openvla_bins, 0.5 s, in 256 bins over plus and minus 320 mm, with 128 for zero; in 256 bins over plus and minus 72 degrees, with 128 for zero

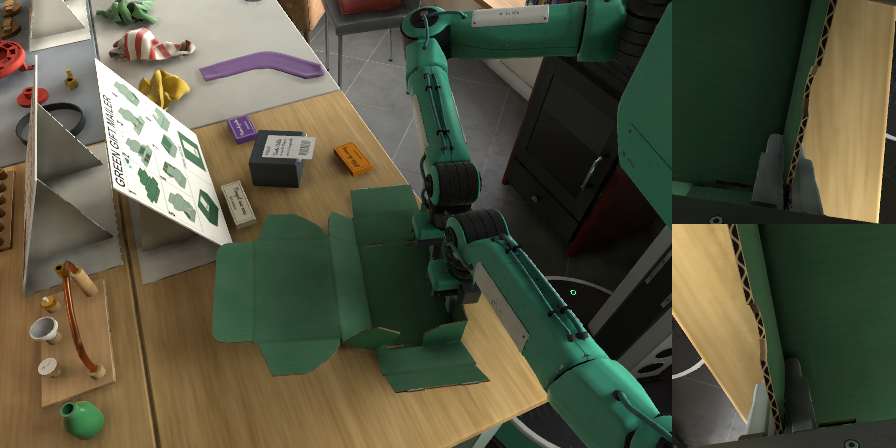R 204 68 953, 3 65 76, -99 11 -5, 3. L 216 148 869, 3 64 77, 99 -11 6, 3. Base. Camera 798, -3 -64 -77

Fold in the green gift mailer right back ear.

128 128 128 128 128 128 18 128 128 128 128 128 128 0 128 128 128
